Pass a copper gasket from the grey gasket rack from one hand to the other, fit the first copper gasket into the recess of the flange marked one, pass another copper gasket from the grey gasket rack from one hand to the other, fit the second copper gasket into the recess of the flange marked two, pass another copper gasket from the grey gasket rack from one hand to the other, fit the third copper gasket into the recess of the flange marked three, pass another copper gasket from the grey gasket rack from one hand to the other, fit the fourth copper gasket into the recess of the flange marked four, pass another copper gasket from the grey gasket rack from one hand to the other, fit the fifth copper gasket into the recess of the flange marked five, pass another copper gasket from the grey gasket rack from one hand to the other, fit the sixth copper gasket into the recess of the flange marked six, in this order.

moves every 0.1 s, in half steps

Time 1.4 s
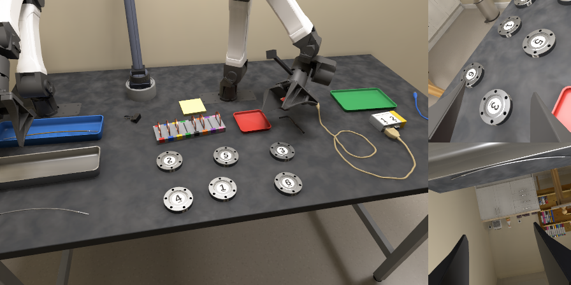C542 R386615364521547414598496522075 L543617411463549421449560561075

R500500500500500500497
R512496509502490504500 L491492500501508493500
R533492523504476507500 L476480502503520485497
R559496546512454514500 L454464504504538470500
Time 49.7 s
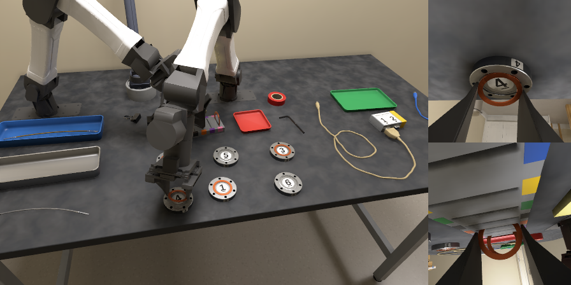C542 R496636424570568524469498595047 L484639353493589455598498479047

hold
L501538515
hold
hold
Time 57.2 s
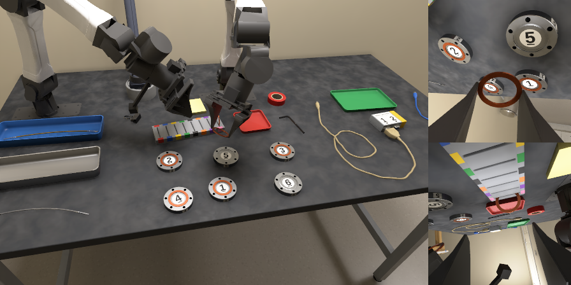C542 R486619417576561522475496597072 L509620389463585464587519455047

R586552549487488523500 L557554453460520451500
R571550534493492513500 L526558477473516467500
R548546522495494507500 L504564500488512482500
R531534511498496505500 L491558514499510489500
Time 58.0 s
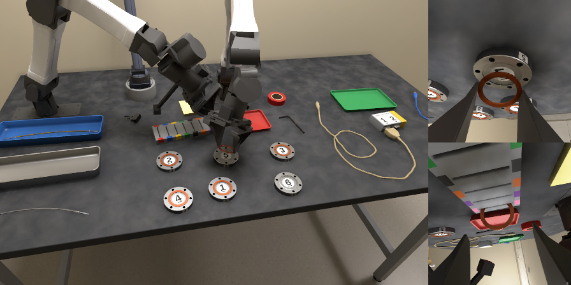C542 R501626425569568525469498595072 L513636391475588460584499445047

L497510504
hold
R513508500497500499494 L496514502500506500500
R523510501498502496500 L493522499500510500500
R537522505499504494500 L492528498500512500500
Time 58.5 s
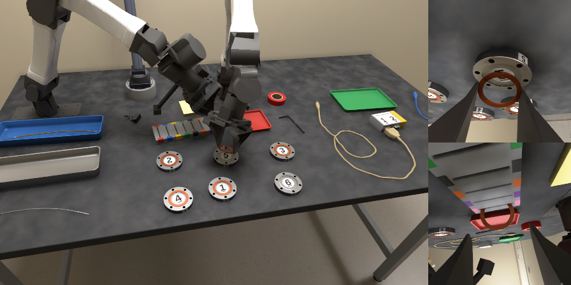C542 R501627425569568525469498595066 L513636391475588460583499444047

R552538508 L493534499503510501500
R556546511 L498534508506506499500
R549546510 L502528521512502496500
R538534507 L506522528512500493500
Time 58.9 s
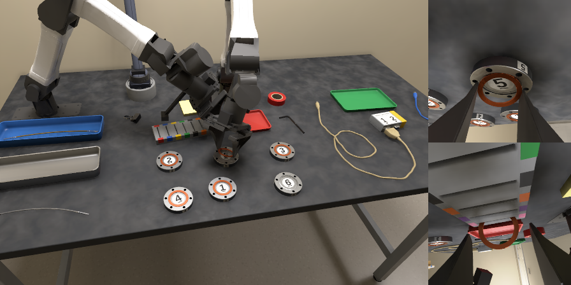C542 R505633427570567524469498595066 L513639391474589462582499443048

R530522504501504497500 L508522532514500492500
R528510501500502496500
R526506502
hold
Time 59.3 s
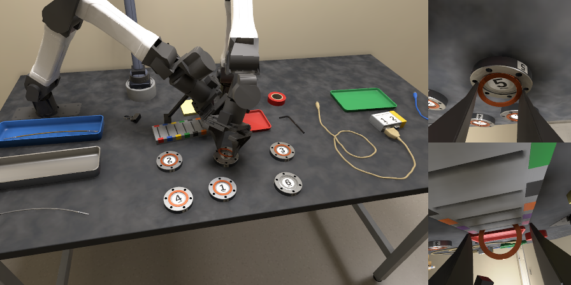C542 R507635427570567524469498595066 L513639391475589462582499443047

R517506502499502498500
hold
hold
hold
L507524530
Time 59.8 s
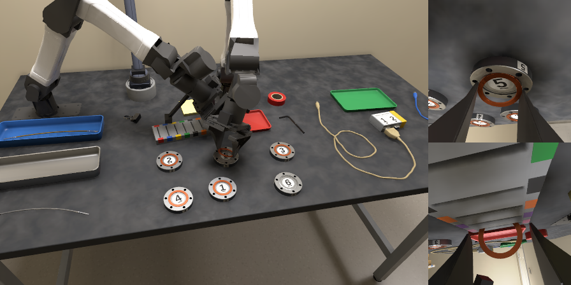C542 R508635427570567524469498595066 L513639391475589462582499443047

L507526526512498493500
L508526519511498494500
L507528512506496494500
L507528512
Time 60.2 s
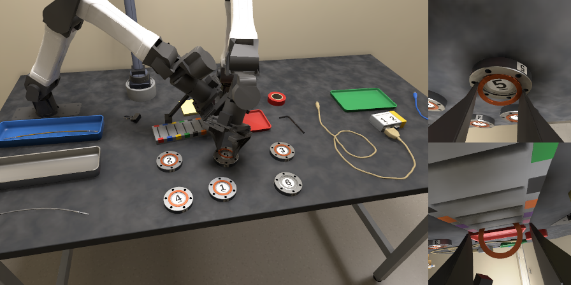C542 R508635427570567524469498595066 L513640391475589462582498443048

L506528515507496496500
hold
hold
R511508503500502500479 L504518512505498497510
L501512506504498498507
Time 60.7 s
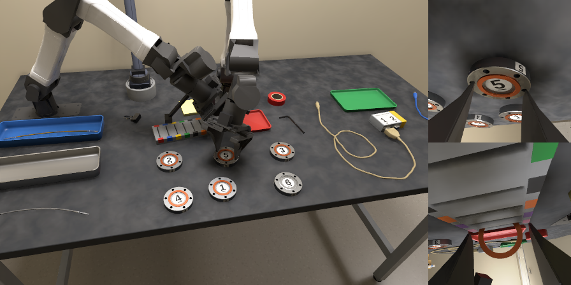C542 R508635427570567524469498595053 L514640390476589461583498444057

L499510507
hold
R512508501500502500497
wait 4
R505480502 L500510509504500500500
R504452503501500497500 L498504513507500501500
R508416502502500492500 L494480526511498503500
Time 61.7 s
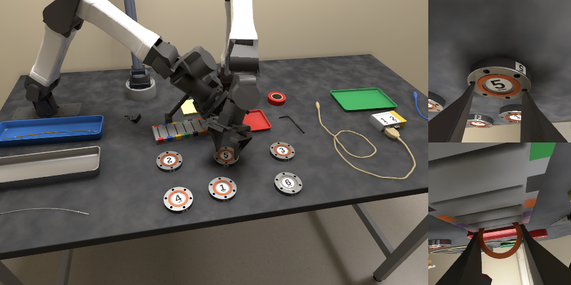C542 R508635427570567524469498595047 L513640390476589461582498444054

R512382501506498481500 L486448542518496508500
R508340489511494453500 L465408562532486526500
R495306473515492426500 L442370570539474547518
R460302451518492411500 L425366559543464563500
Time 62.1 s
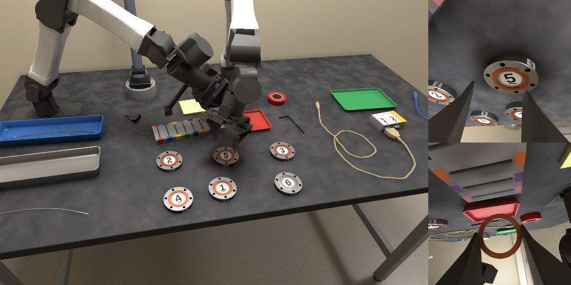C542 R508625427574562526469498595047 L512634394473591468584505445057

R426326431518496411500 L416384555549458574500
R405366424516498421500 L418406551553454576500
R392400431516500432500 L420414546553454576500
R397430444514500449500 L424410536547456575500
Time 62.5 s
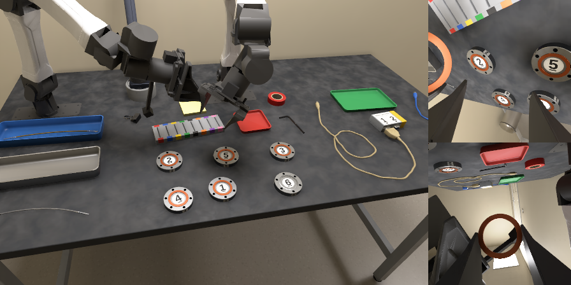C542 R493605413593528525473502596047 L502616399450583476585541466072

R409452454512504464500 L426400531542456573500
R425472463511506478500 L430400526542456573500
R443492470508508489500 L434406524542456573500
R462498484506506494500 L442414511533456566500
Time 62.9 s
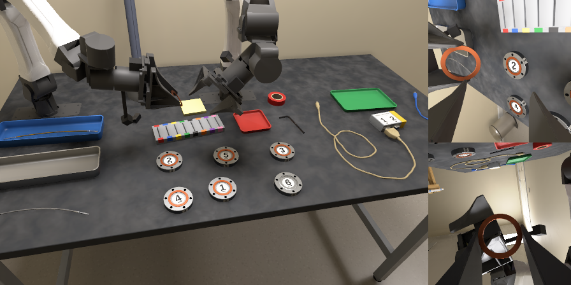C542 R480603404596516521479499598047 L494606403431569479572569492072

L447424495522458558500
L445456487512468543500
L442488481503480526500
L447514495501492511500
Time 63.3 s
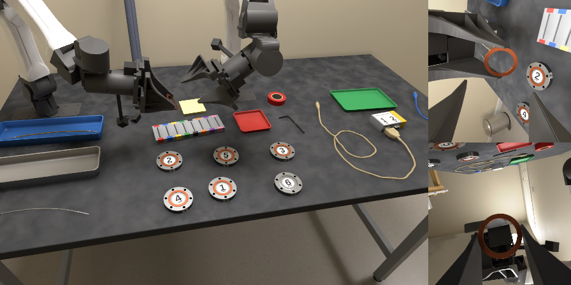C542 R478605403597517519481497598047 L488600403422557474557582509072

L455528509503502501500
L473522513504504498500
hold
hold
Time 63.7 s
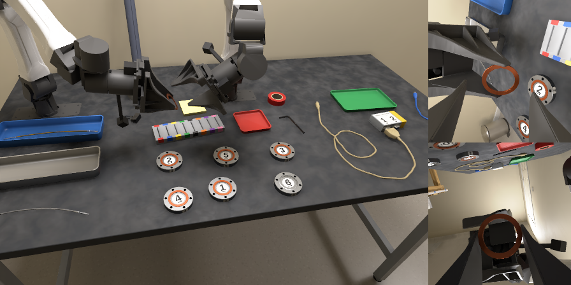C542 R478605403597517519481497598047 L481603405420555476555583511072

hold
L489510497501500502494
L479516491501500506500
L472524486501498506500
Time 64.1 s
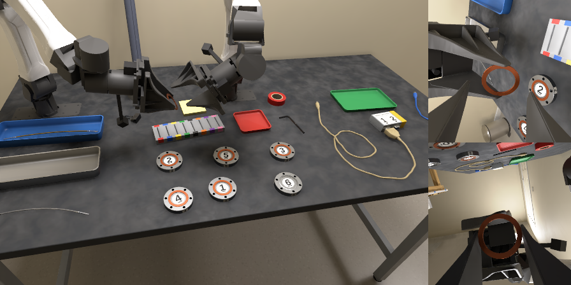C542 R478605403597517519481497598047 L480604404420555476554583510066

L470530482502496504500
L474528482
L480524484503498501500
L485520490
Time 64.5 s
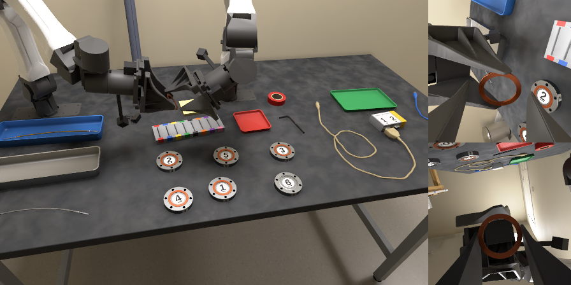C542 R478605403597517519481497598047 L477606403419553476553584510066

L489518497504500498500
L494516501505500497500
hold
hold
L498514501506498499480
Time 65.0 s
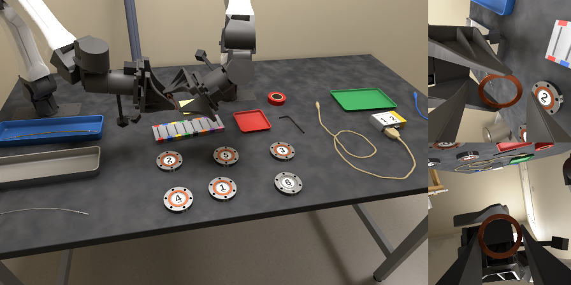C542 R478605403597517519481497598047 L476607403419554476553584510066

hold
hold
L496512502504500500497
hold
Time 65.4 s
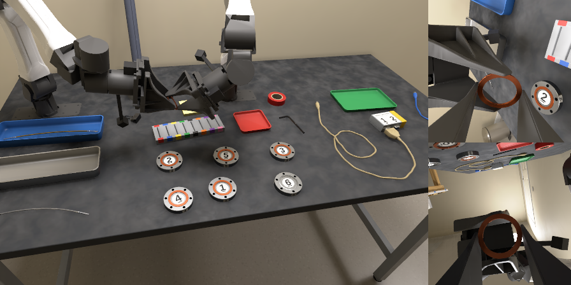C542 R478605403597517519481497598047 L476607402419554476553584510047

hold
L497512504504500500496
L497512504504500500508
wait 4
R500500500500500500500
hold
hold
hold
R500500500500500500513
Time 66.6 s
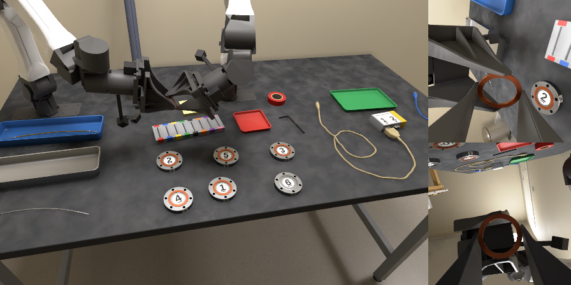C542 R478605403597517519481497598047 L476607403419554476553584510048

hold
hold
hold
R499500498500500500512 L506504511
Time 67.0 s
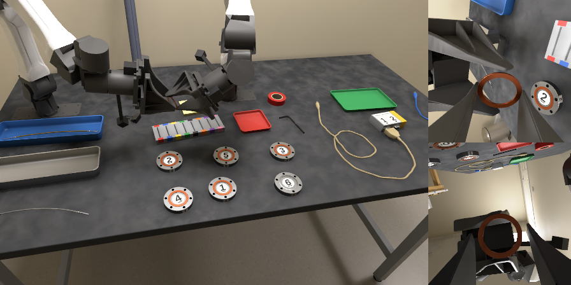C542 R478605403597517519481497598060 L476607403419554476553584510048

R495500498501500502500 L525484530504506498500
R484510495502506508500 L556478540505508488500
R459532491506514524500 L600490530504508470500
R426550485508524539500 L634506500499504453500
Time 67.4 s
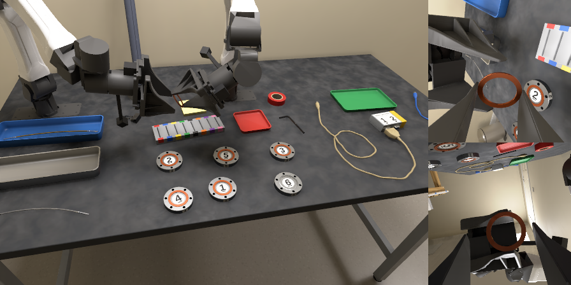C542 R477606403596519519482496598072 L482605405421557477556582512048

R391554479509534550500 L655534464498496437500
R370548477507540555500 L664560438496488429500
R366536475506542553500 L668564423492484427500
R368524474504540550500 L671556412488482427500
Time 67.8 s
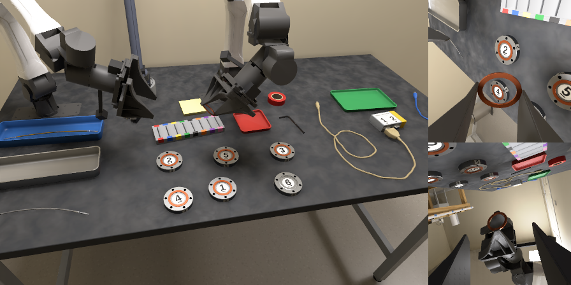C542 R464608400594535504499491600072 L503609396440575471575565514048

R370520475503538548500 L671544405483482427500
R372516474505538547500 L674538401483480427500
R372512474504538546500 L672536402484480429500
R378500473500536541500 L670534406484478429500
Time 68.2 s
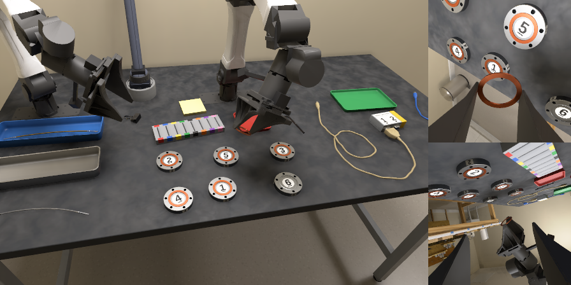C542 R447609396585552489518491598072 L524615384468587461589541519048

R385490471498536538500 L670532406484478429500
R393486471497534531500 L671528403483476430500
R414480471494528523500 L669526400481476431500
R435476472492522515500 L649534406480476438500
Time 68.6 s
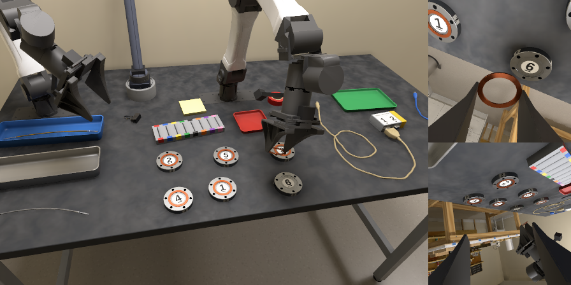C542 R435607392576561477533495594072 L542620374495589455595518525048

R461472474492516507500 L601556430485480451500
R480468476491510500500 L552574458491486466500
R490472482 L512582489500492479500
L488582511510496493500
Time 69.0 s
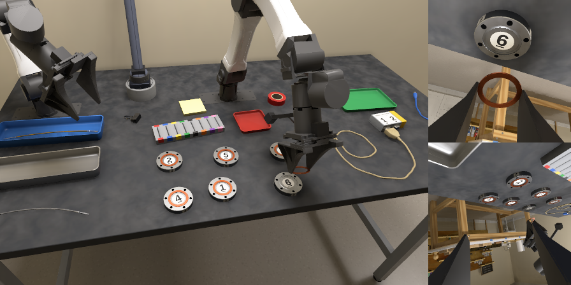C542 R429605389571563470541497591072 L555628365518585450594499533048

L476566518512500501500
L478544514508500502500
L488528511505500502500
L492520507
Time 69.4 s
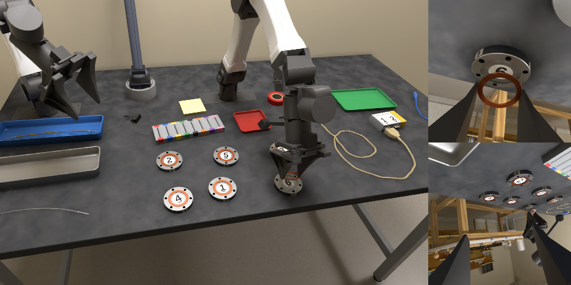C542 R429604389571563469541498591072 L553635368518588455595497532048

hold
hold
L495516491500506500500
L496520484500512500500
L496530488
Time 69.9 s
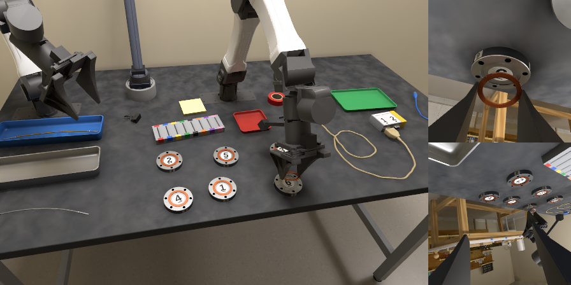C542 R429604389571563469541498591072 L553636368518587455595497531048

L495538498504508503500
L491538512509506504500
L486536524515504506500
L486534528
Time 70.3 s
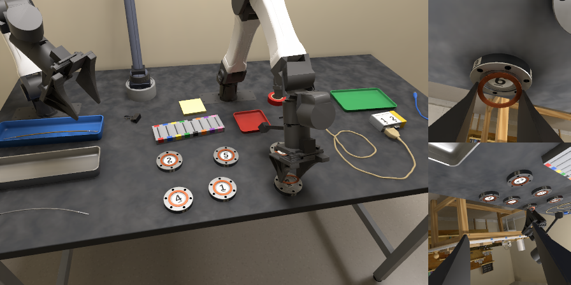C542 R429604389571563469541498591072 L552638368516588456595497530048

L484530529516504505500
hold
L486526525
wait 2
L491528525514502504500
L493528524513500502500
L496528518510500501500
L498530513507498501500
L498532513
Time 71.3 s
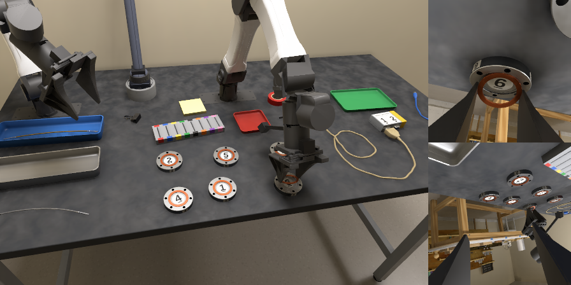C542 R429604389571563469541498591072 L552639368516588456595497530048

L496534514
L494534515508498502500
hold
hold
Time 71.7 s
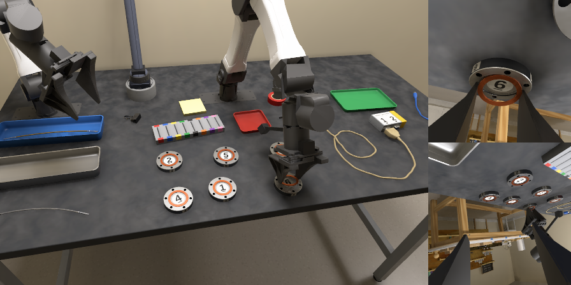C542 R429604389571563469541498591072 L552640368517588456595497530048

hold
L497520511505498502510
L497512506503498501507
L497510506
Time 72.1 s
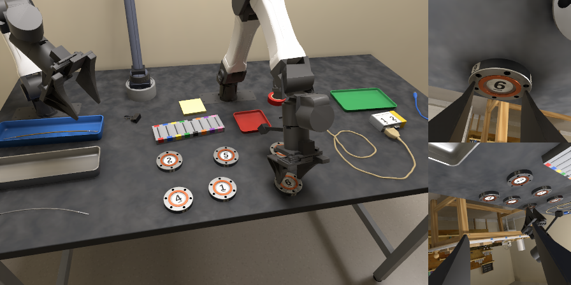C542 R429604389571563469541498591072 L552640368517588456595497530055

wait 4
L497474504
L497438504500498500518
L501400511492496498500
L506368511477494492500
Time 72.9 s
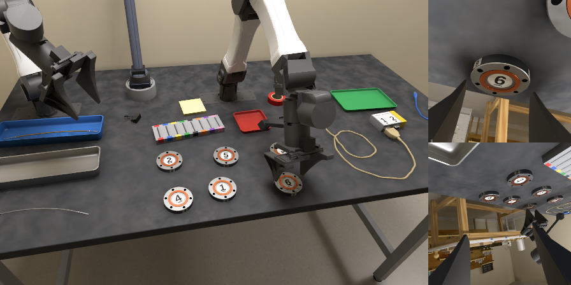C542 R429604389571563469541498591072 L552635369517589457595497530073

L507352510461494487500
L507358508452494483500
L502386520453494485500
L497418531458494486500
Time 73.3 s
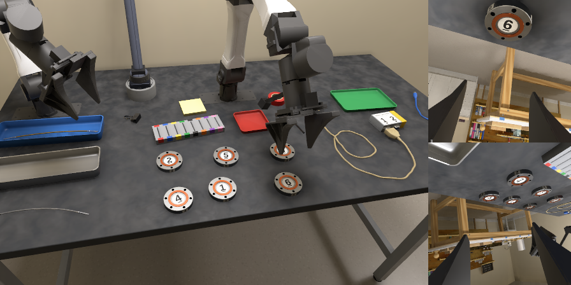C542 R429604389571563469541498591072 L552614371523575438595497532073

L496448534470494491500
L496466530
L500478516
L504488507
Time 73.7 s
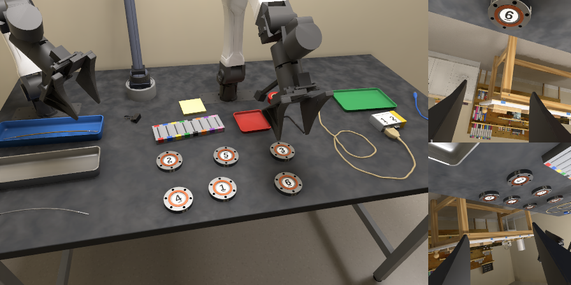C542 R429604389571563469541498591072 L551609375526569432595497532073

hold
hold
hold
hold
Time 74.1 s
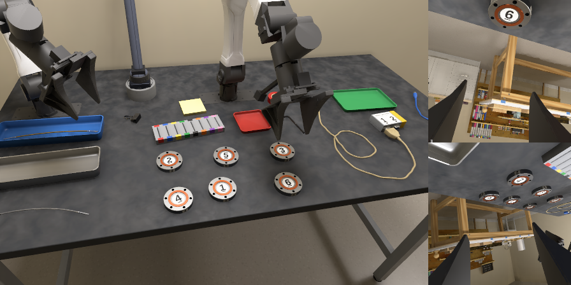C542 R429604389571563469541498591072 L550609375526568432595497533073

hold
hold
hold
hold
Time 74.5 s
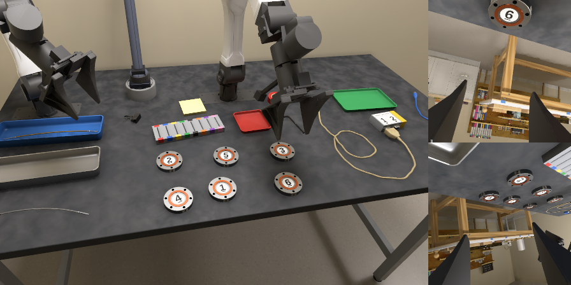C542 R429604389571563469541498591072 L550609375526568432595497533073

done
